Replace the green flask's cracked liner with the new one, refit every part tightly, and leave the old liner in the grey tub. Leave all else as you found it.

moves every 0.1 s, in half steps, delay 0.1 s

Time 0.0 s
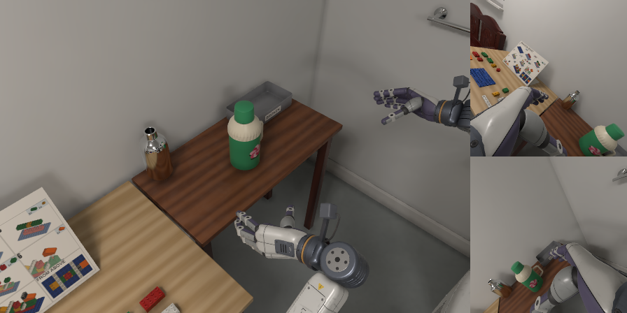C546 R596659448408538509510502599096t515488623i521606624m504606625r487607622l472604602e690700443 L512670369487542590599498515096t515512623i521394624m504394625r487393622l472396602e500695276

hold
R500496500 L500496500
R500490500e500490500 L500490500e500490500
R500478500e500478500 L500478500e500478500
R500466500e503466499 L500466500e500464500
R500458500e503456499 L501458498e500456500
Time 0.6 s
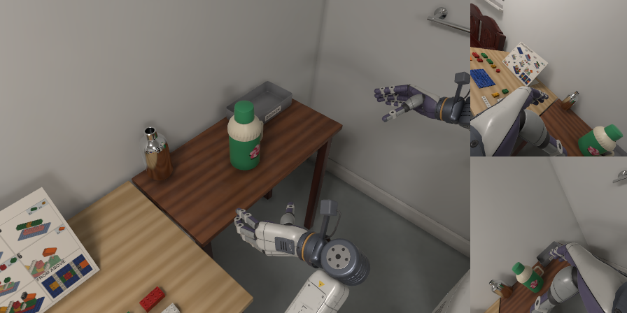C546 R596656448408538509510502599096t515488623i521606624m504606625r487607622l472604602e690698444 L512667370487542590599498515096t515512623i521394624m504394625r487393622l472396602e500693276

R500450500e500450500 L500450500e500452500
R500444500e492452502 L500444500e500450504
R500446500e492452502 L500446500e500452504
R500454500e497454501 L500454500e500454500
R500454500e500454500 L500454500e500454500
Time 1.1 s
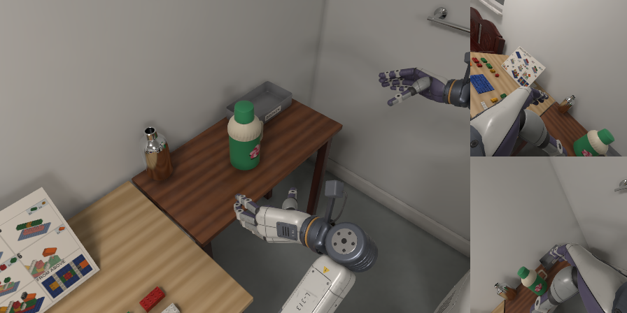C546 R596644448408538509510502599096t515488623i521606624m504606625r487607622l472604602e689685444 L512655369487542590599498515096t515512623i521394624m504394625r487393622l472396602e500681277

R501456498e501456498 L500456500e500456500
R500464500e503462499 L500462500e500462500
R500462500e500462500 L500462500e500462500
R500460500e500460500 L500460500e500460500
R500460500e500460500 L500460500e500460500
